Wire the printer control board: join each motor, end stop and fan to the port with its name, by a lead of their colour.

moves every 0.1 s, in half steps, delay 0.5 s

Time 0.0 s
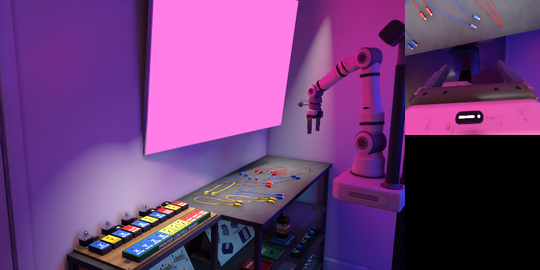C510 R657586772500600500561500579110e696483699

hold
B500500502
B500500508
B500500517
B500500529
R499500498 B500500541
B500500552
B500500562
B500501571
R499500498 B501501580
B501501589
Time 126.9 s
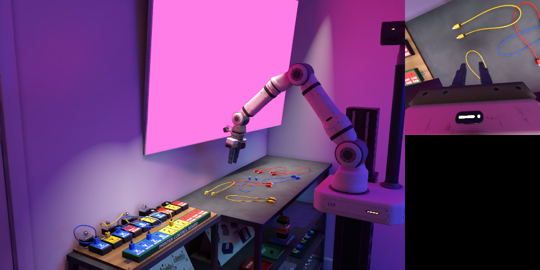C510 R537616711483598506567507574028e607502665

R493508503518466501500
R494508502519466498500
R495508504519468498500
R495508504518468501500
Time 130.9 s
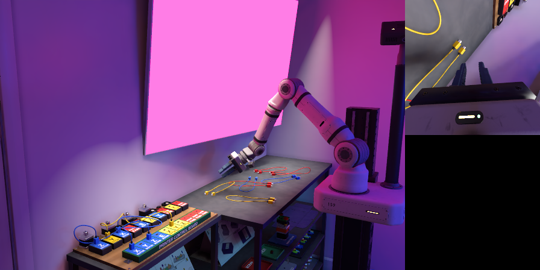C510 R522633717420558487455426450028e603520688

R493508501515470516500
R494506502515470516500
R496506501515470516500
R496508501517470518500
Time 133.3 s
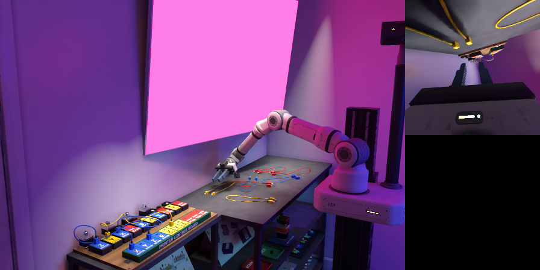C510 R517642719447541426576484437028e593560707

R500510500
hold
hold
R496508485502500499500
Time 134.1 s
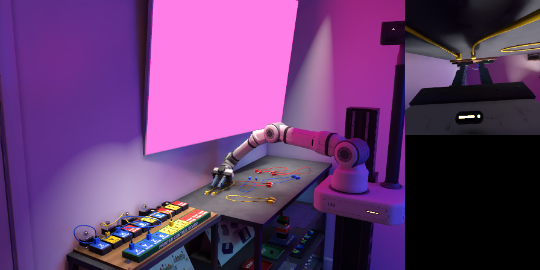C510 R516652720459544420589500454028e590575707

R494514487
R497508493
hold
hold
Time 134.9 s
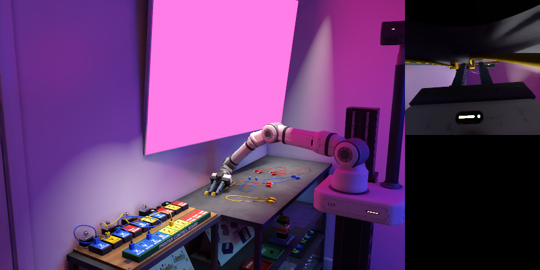C510 R513658712459545421589500454028e587575704

hold
hold
hold
hold
hold
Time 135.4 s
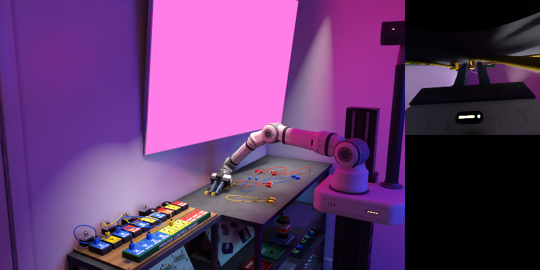C510 R513658713459545421589500454017e587575704

R502474496
R508452491
R526452482499500498500
R549468471
R563480463499500498500
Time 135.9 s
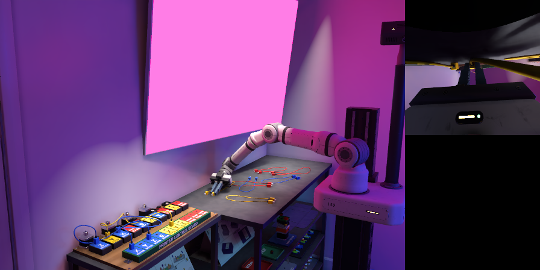C510 R513658713459545421589500454011e587575704

R569484458499502496500
R568480461499508493500
R565468466500514490500
R556452473500520484500
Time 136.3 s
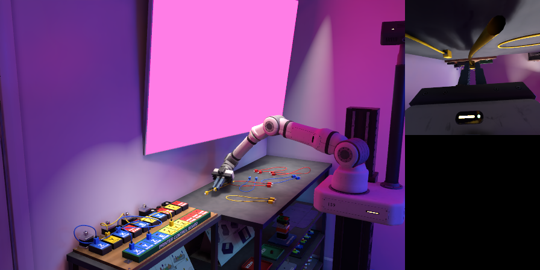C510 R517650710459545421589499454011e588565704

R545440482499526480500
R532434492499530480500
R520432499498532481500
R511430504498534481500
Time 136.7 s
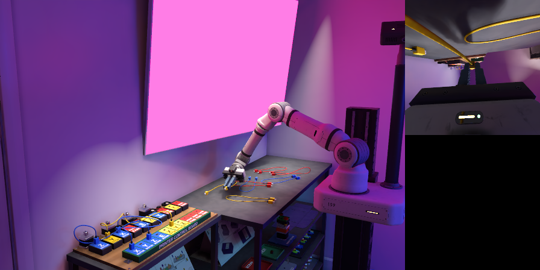C510 R531645701457546422586496449011e594548702

R508430507499534483500
R508430507498534484500
R508430507497534487500
R509430508497536490500
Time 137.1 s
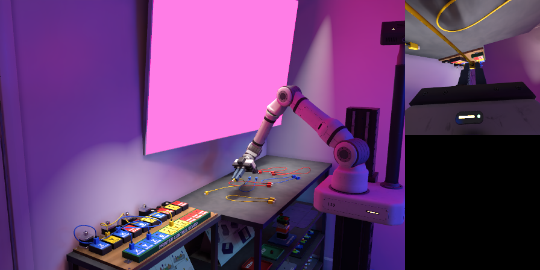C510 R540633698448552432573485433011e603528696

R509428508497536490500
R508428507495536491500
R508428507497536493500
R506426508496538495500
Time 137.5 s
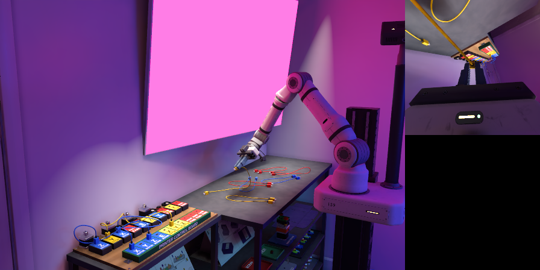C510 R542618699439558446551476417011e612512687

R509426508496538498500
R509426508494538499500
R509428508493538501500
R508428507493536503500
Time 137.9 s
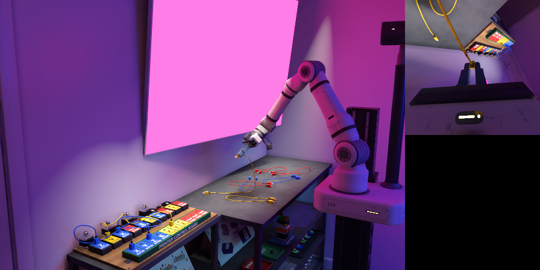C510 R543602701431562462525470408011e622499674

R509428508492536506500
R510432510491536507500
R514438512489536506500
R516444513488534507500
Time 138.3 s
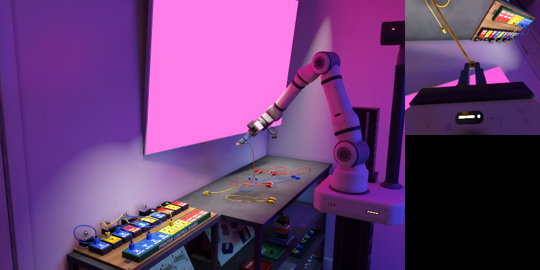C510 R545586703424562481497467406011e633490660

R520446515487534510500
R522450518487534510500
R524456517486534508500
R525460518485534510500
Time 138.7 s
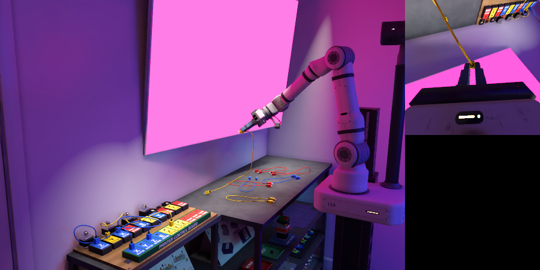C510 R548571705418558498474460412011e643485647

R526464520486534511500
R529468523486532511500
R532470523484532512500
R533474525484532512500
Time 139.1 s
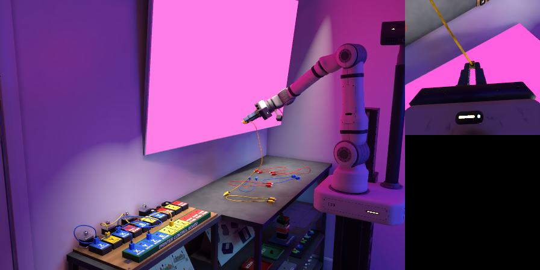C510 R552560708416553514456450426011e651483637

R534476524484532512500
R536480525482532512500
R537482527483532514500
R538486528484532512500
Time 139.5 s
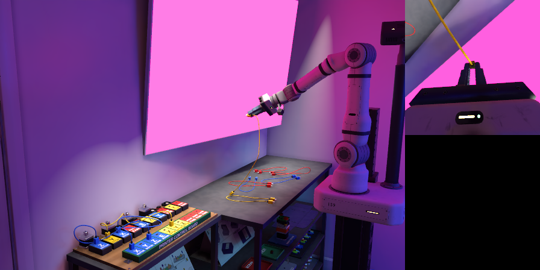C510 R558553713418549529444438445011e657483630

R539488530484532512500
R542490530484532512500
R542492530483532514500
R542494530484532515500
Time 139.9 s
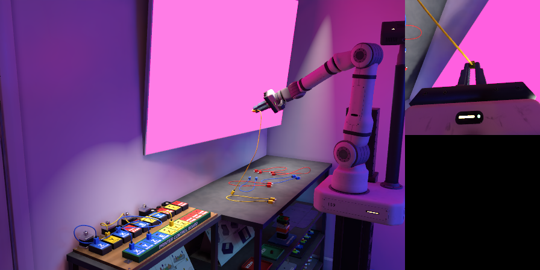C510 R566548718422545543440427468011e661483624

R543496532484532515500
R543494532486532514500
R544494529486530514500
R544494529485530517500
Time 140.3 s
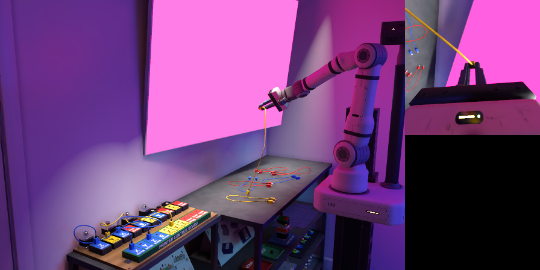C510 R574545725429544555443419491011e663484621

R543494532487532518500
R543494532488532517500
R545494531488530517500
R544494529487530518500
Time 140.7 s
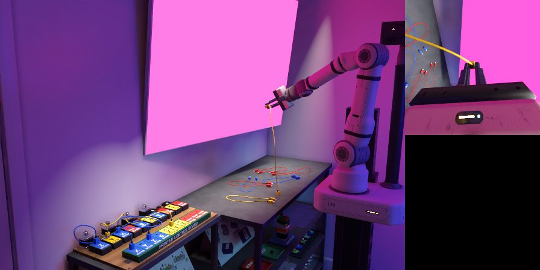C510 R585544732440543567454412516011e664484618

R542496530488530517500
R533496525491524515500
R524496517493518511500
R515496509497510505500
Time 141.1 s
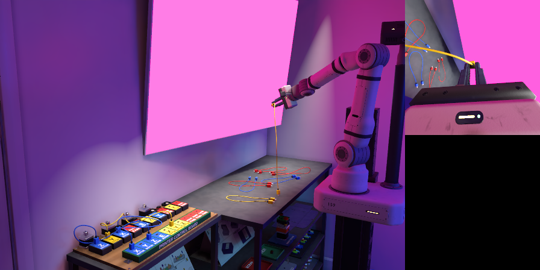C510 R593543738449543575470410531011e664484617

hold
hold
hold
hold
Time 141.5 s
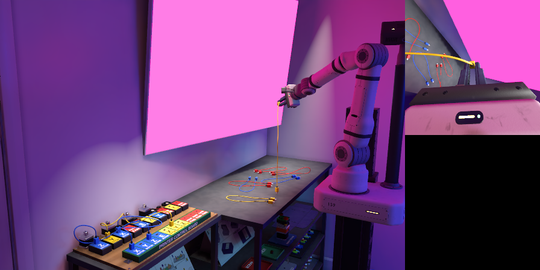C510 R601542744459543580488410543011e663484617

hold
B501500500
B507500500
B516500500
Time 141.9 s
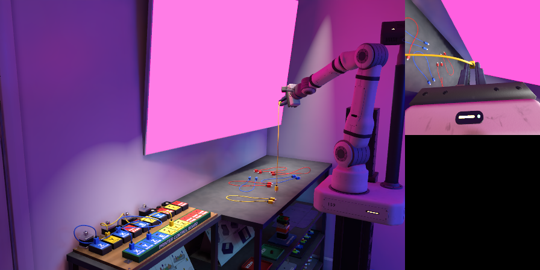C510 R603542744461544581491411544011e663484617

B525500500
B534500500
B542500499
B548500499
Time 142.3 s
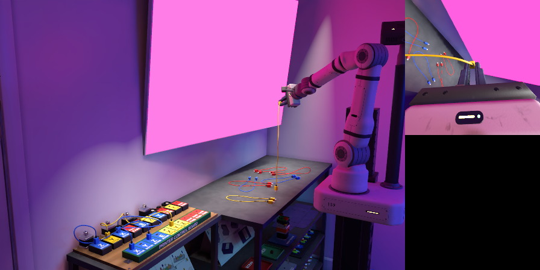C510 R603542744461544581491411544011e663484617

B552500499
B554500499
B553500499
B551500499
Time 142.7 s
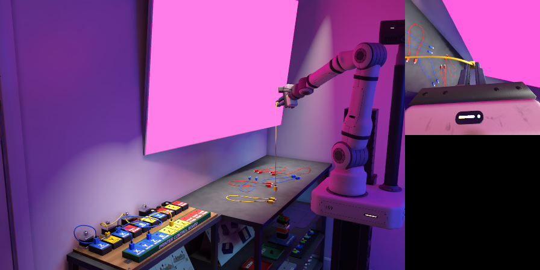C510 R595542732460544581491411544011e654484604

B548500498
B542500498
B534500498
B525500498
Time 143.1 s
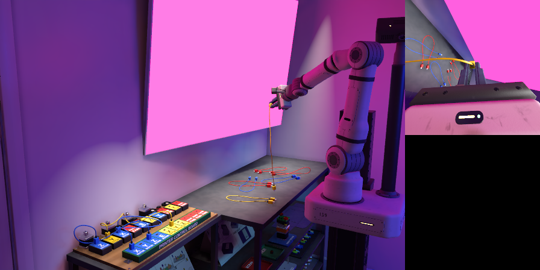C510 R584542715461544581490410544011e645484590

B516500498
hold
hold
hold
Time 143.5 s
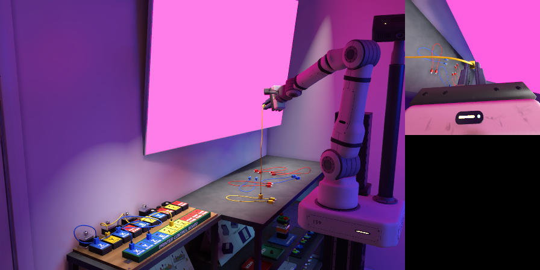C510 R573542698461543581490410543011e634484573

hold
hold
hold
B500500500
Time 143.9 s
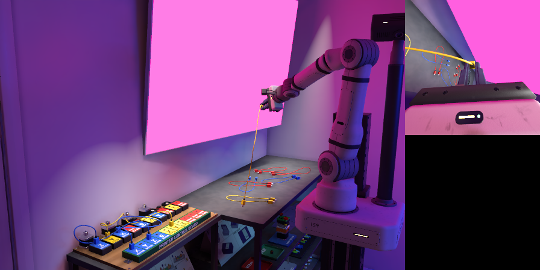C510 R570542693461544581490410543011e630484567

hold
hold
hold
hold
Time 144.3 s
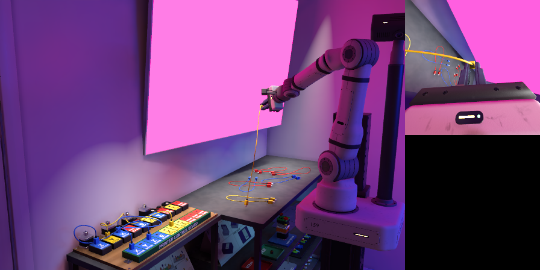C510 R570542694461544581490410544011e630484567

hold
hold
hold
hold
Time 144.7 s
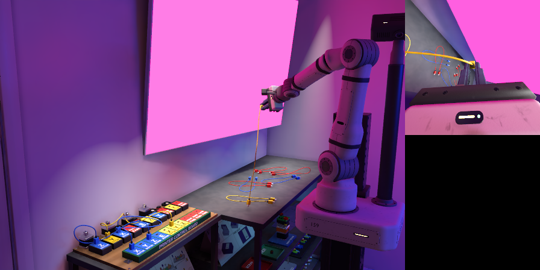C510 R570542694461544581490410544011e630484567

hold
hold
hold
hold
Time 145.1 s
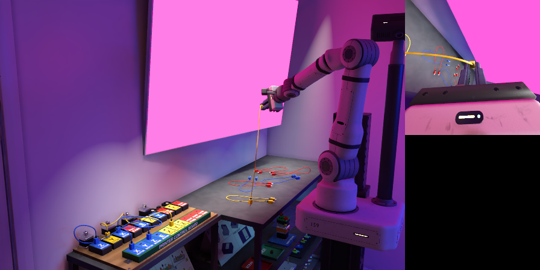C510 R570542694461544581490410544011e630484567

hold
hold
R488510497494506505500
R474522493485512510500
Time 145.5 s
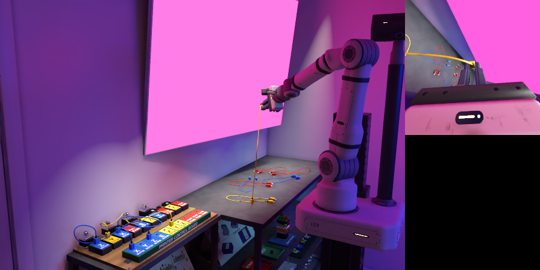C510 R570542694461544581490410544011e630484567

R461534490481518515500
R452542487481522518500
R445544485482526519500
R439544482482528522500
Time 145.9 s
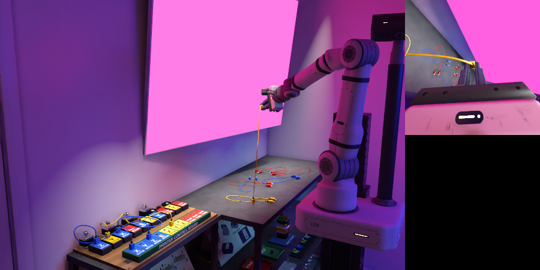C510 R570542694461544581491411544011e630484567

R434544478485528522500
R430542477486528521500
R425540473489530522500
R421538471492532522500
